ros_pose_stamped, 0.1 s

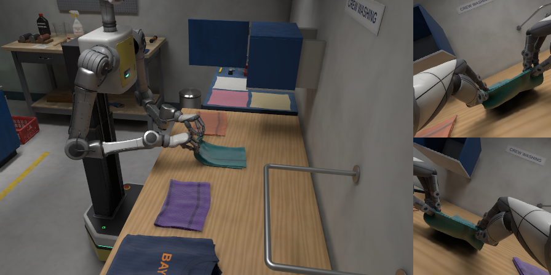R 500 -176 891, 60 31 -74, 77 5 64, 0, tips 16 36 134, 25 52 135, 9 53 136, -11 51 131. L 499 -35 889, 61 -29 -74, -77 4 -64, 0, tips 17 -40 134, 25 -52 135, 2 -52 136, -12 -50 131. Base. Camera 752 -1504 1749, -13 85 -51, 99 15 1
right_pose: {position: {x: 0.4997, y: -0.1757, z: 0.8913}, orientation: {x: 0.604, y: 0.710, z: 0.335, w: 0.134}}
right_gripper: {position: 0.0001}
right_thumb: {thumb_x: 0.0162, thumb_y: 0.0361, thumb_z: 0.1342}
right_index: {index_x: 0.0250, index_y: 0.0520, index_z: 0.1350}
right_middle: {middle_x: 0.0088, middle_y: 0.0529, middle_z: 0.1364}
right_ring: {ring_x: -0.0115, ring_y: 0.0512, ring_z: 0.1311}
left_pose: {position: {x: 0.4986, y: -0.0348, z: 0.8894}, orientation: {x: -0.610, y: 0.705, z: -0.332, w: 0.143}}
left_gripper: {position: 0.0000}
left_thumb: {thumb_x: 0.0168, thumb_y: -0.0400, thumb_z: 0.1337}
left_index: {index_x: 0.0249, index_y: -0.0521, index_z: 0.1350}
left_middle: {middle_x: 0.0024, middle_y: -0.0516, middle_z: 0.1355}
left_ring: {ring_x: -0.0116, ring_y: -0.0504, ring_z: 0.1307}
base: {forward: 0.0000, left: 0.0000, turn_left: 0.000}

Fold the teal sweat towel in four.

right_pose: {position: {x: 0.4832, y: -0.1761, z: 0.8707}, orientation: {x: 0.601, y: 0.709, z: 0.341, w: 0.141}}
right_gripper: {position: 0.0000}
right_thumb: {thumb_x: 0.0200, thumb_y: 0.0713, thumb_z: 0.1185}
right_index: {index_x: 0.0193, index_y: 0.0326, index_z: 0.1258}
right_middle: {middle_x: 0.0056, middle_y: 0.0414, middle_z: 0.1298}
right_ring: {ring_x: -0.0115, ring_y: 0.0513, ring_z: 0.1312}
left_pose: {position: {x: 0.4825, y: -0.0339, z: 0.8698}, orientation: {x: -0.608, y: 0.704, z: -0.337, w: 0.146}}
left_thumb: {thumb_x: 0.0205, thumb_y: -0.0720, thumb_z: 0.1189}
left_index: {index_x: 0.0199, index_y: -0.0345, index_z: 0.1264}
left_middle: {middle_x: 0.0051, middle_y: -0.0411, middle_z: 0.1297}
left_ring: {ring_x: -0.0115, ring_y: -0.0516, ring_z: 0.1311}
